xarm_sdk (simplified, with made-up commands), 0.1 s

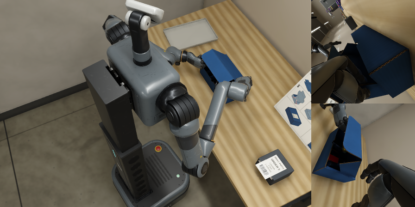R 490 -163 989, 38 -19 -91, 62 78 10, 60, tips 17 8 123, 27 85 125, 6 85 124, -16 85 121. L 540 139 917, 98 -17 -6, 16 99 -2, 0, tips 16 -33 123, 23 -46 123, 6 -48 122, -14 -43 57. Base. Camera -283 -660 2219, 27 47 -84, 83 -55 -5
right.set_servo_cartesian([489.7, -162.7, 989.4, 173.8, 24.1, 138.8])
right.set_gripper_position(533)
right.move_thumb(17.2, 8.3, 123.4)
right.move_index(27.0, 84.8, 124.6)
right.move_middle(5.6, 85.2, 124.3)
right.move_ring(-16.0, 84.8, 121.3)
left.set_servo_cartesian([540.5, 139.0, 916.5, -157.9, 86.2, -167.4])
left.set_gripper_position(0)
left.move_thumb(16.4, -32.5, 123.0)
left.move_index(23.4, -46.2, 123.4)
left.move_middle(5.6, -47.9, 122.4)
left.move_ring(-13.6, -43.2, 56.6)
base.move(0.0, 0.0, 0.0)

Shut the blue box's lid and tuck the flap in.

right.set_servo_cartesian([499.3, -139.3, 1015.7, 175.0, 17.9, 132.3])
right.set_gripper_position(531)
right.move_thumb(17.1, 7.9, 123.4)
right.move_index(27.2, 85.0, 124.6)
right.move_middle(5.6, 84.4, 124.3)
right.move_ring(-16.1, 85.0, 121.3)
left.set_servo_cartesian([540.9, 138.8, 915.9, -159.1, 86.1, -168.7])
left.move_thumb(18.2, -49.5, 117.8)
left.move_index(22.5, -32.7, 116.8)
left.move_middle(5.6, -45.9, 121.4)
left.move_ring(-13.5, -43.3, 56.6)
